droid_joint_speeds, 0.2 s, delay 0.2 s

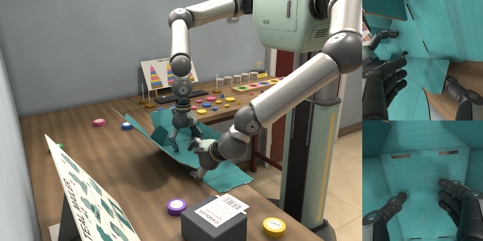R joints 82 7 -116 74 -62 0 -23, 533 -32 21, -1 0 -100, -100 -3 1, 60, tips 0 -40 145, 23 38 147, 0 38 147, -23 38 147. L joints 68 41 -103 64 -28 45 8, 595 156 60, 2 -82 -57, 47 51 -72, 59, tips 0 39 145, 23 -37 146, 0 -37 146, -23 -37 147. Torso joints 832. Base. Camera 1042 947 566, -42 -83 -37, -88 47 -5

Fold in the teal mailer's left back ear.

[0.00, 0.00, 0.00, 0.00, 0.00, 0.00, 0.00, 0.50, 0.000, 0.000, 0.000, 0.000, 0.000, 0.000, 0.000, 0.000, 0.000, 0.000, 0.000, 0.000, -0.13, 0.12, 0.32, 0.34, -0.15, -0.29, 0.72, 0.54, 0.000, 0.000, 0.000, 0.000, 0.000, 0.000, 0.000, 0.000, 0.000, 0.000, 0.000, 0.000, 0.000, 0.000, 0.000, 0.00]
